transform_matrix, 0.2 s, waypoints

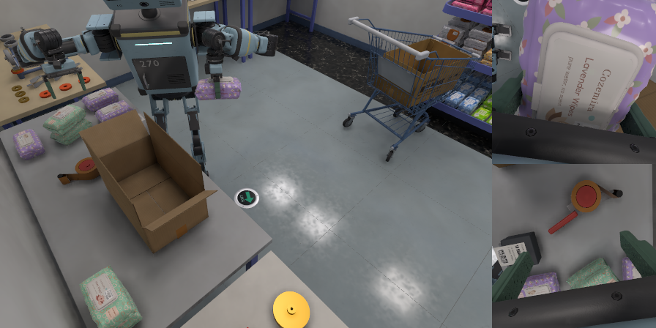R 397 -340 393, 20 1 -98, 59 -80 12, 110. L 442 285 383, 17 0 -99, 99 0 17, 97. Base. Camera 1550 302 1098, -68 6 -73, 10 100 -1
right matrix: 0.781 0.591 0.199 0.397 0.602 -0.798 0.006 -0.340 0.163 0.115 -0.980 0.393; gripper: 0.110
left matrix: 0.004 0.986 0.167 0.442 1.000 -0.003 -0.005 0.285 -0.004 0.167 -0.986 0.383; gripper: 0.097
base: 0.000 0.000 0.000

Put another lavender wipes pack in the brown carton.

right matrix: 0.781 0.591 0.200 0.397 0.602 -0.798 0.006 -0.340 0.163 0.115 -0.980 0.393
left matrix: -0.008 0.986 0.169 0.442 1.000 0.009 -0.003 0.285 -0.005 0.169 -0.986 0.385; gripper: 0.094
base: 0.000 0.000 0.001
